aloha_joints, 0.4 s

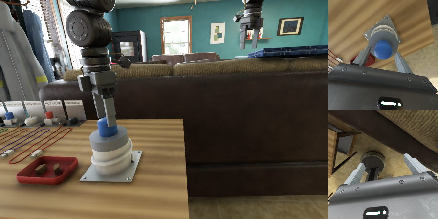R joints 139 39 -131 109 -72 32 152, 487 -334 316, 0 0 -100, 0 -100 0, 110. L joints 113 45 -123 102 -71 12 -127, 520 369 155, 0 0 -100, -100 2 0, 70. Torso joints 689. Camera 105 500 311, 74 -59 -33, -64 -77 -5
[1.965, 0.788, -2.146, 1.779, -1.232, 0.208, -2.220, 0.63, 2.419, 0.677, -2.281, 1.898, -1.263, 0.559, 2.646, 1.00, 0.689]

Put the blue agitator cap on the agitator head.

[2.181, 0.753, -2.196, 1.775, -1.306, 0.384, -2.231, 0.91, 2.421, 0.677, -2.281, 1.897, -1.264, 0.561, 2.644, 1.00, 0.688]
